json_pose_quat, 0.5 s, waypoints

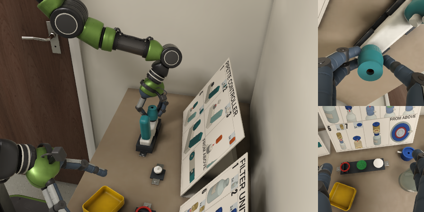R 557 -220 245, 76 0 -65, 0 -100 0, 126, tips 0 -75 146, 12 74 147, -12 74 147. L 558 302 75, 0 1 -100, -75 -66 -1, 33, tips 0 26 145, 12 -24 146, -12 -24 147. Base. Camera 809 -611 828, -19 77 -60, 97 25 1
{"right": {"position": [0.557, -0.220, 0.245], "rotation": [0.001, -0.908, 0.000, -0.420], "gripper": 0.126, "thumb": [0.000, -0.075, 0.146], "index": [0.012, 0.074, 0.147], "middle": [-0.012, 0.074, 0.147]}, "left": {"position": [0.558, 0.302, 0.075], "rotation": [0.005, -0.911, 0.412, 0.001], "gripper": 0.033, "thumb": [0.000, 0.026, 0.145], "index": [0.012, -0.024, 0.146], "middle": [-0.012, -0.024, 0.147]}, "base": [0.000, 0.000, 0.000]}

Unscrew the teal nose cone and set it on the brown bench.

{"right": {"position": [0.557, -0.221, 0.245]}, "left": {"position": [0.558, 0.302, 0.077], "rotation": [0.001, -0.980, -0.201, 0.001], "gripper": 0.018, "thumb": [0.000, 0.019, 0.143], "index": [0.012, -0.018, 0.144], "middle": [-0.012, -0.017, 0.145]}}
